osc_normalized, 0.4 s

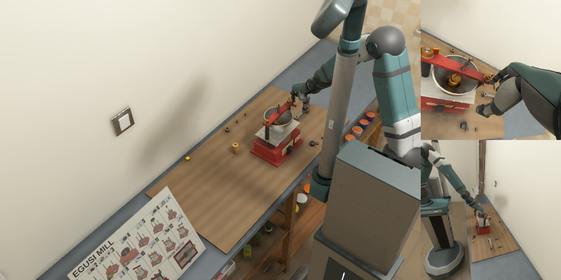R 251 478 244, 0 0 -100, 40 92 0, 41, tips 16 8 124, 15 85 126, 6 43 74. Base. Camera -890 -193 1378, 48 52 -71, 67 -74 -8

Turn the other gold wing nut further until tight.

[-0.043, 0.006, 0.000, 0.001, -0.001, 0.019, 0.16, 0.000, 0.000, 0.000, 0.000, 0.000, 0.000, 0.000, 0.000, 0.000, 0.000, 0.000, 0.000]
